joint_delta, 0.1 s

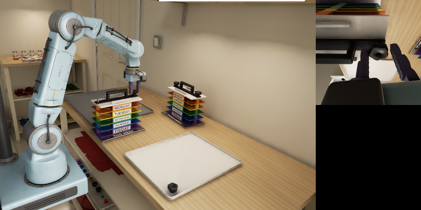R joints -3 12 7 104 -23 77 -115, 482 71 191, -1 0 -100, 97 24 -1, 38. Torso joints 470. Base. Camera -85 -870 546, 57 74 -36, 80 -60 6

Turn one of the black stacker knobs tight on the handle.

R501501500499500501499464
